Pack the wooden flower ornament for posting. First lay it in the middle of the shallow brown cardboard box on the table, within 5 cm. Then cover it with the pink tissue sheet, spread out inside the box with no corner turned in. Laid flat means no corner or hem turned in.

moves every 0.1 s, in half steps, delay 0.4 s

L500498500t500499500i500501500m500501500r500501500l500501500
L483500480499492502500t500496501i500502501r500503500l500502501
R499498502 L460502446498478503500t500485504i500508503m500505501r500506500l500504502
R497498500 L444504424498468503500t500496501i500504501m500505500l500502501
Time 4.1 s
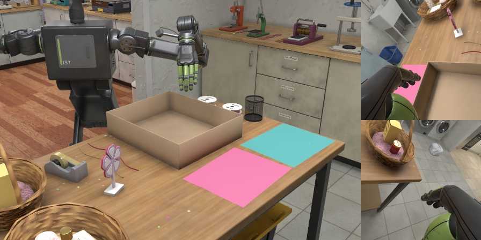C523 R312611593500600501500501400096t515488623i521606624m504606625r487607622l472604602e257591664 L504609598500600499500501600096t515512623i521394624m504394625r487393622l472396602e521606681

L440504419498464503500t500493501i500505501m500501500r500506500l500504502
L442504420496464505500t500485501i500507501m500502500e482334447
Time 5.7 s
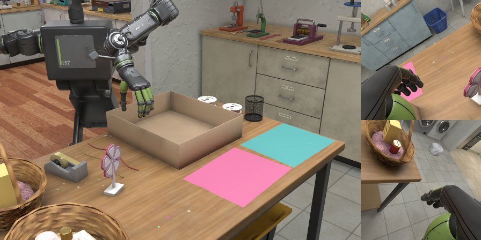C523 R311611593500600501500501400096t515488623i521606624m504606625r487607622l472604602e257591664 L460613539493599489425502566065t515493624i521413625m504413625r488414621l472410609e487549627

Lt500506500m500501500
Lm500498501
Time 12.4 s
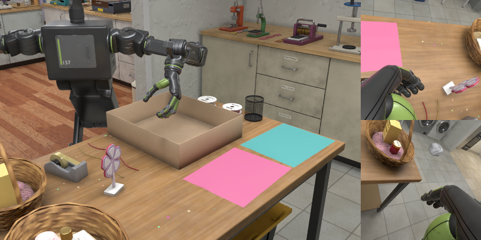C523 R312611593500600501500501400096t515488623i521606624m504606625r487607622l472604602e257591664 L477615551427562472436450558056t515489624i521418625m504417625r488417622l472416609e516597649

Re500498500 L419478465494502468500e436452435
L430474471491500471500e439452448
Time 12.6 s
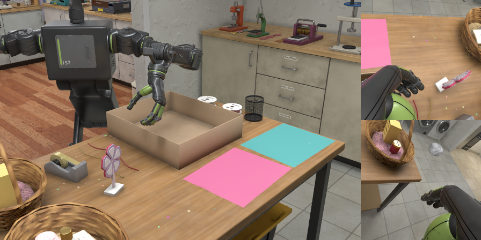C523 R311611593500600501500501400096t515488623i521606624m504606625r487607622l472604602e257590664 L465619544430568477434452557056t515489624i521418625m504417625r488417622l472416609e510596637

L443472476490500473500e445456460
L455472480488500476500e452458470
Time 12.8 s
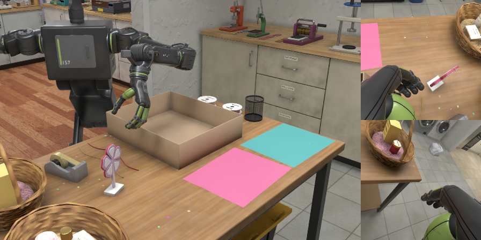C523 R311611593500600501500501400096t515488623i521606624m504606625r487607622l472604602e257590664 L453619538437575479431459559056t515489624i521418625m504417625r488417622l472416609e503593628

L466472485490500480500e461464479
L477478491492500484500e471474486
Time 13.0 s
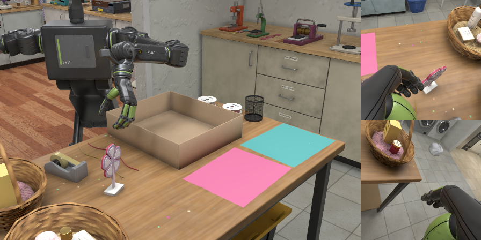C523 R311611593500600501500501400096t515488623i521606624m504606625r487607622l472604602e257590664 L446618535444580478428466560056t515489624i521418625m504417625r488417622l472416609e496587621

L486484495494498491500
hold
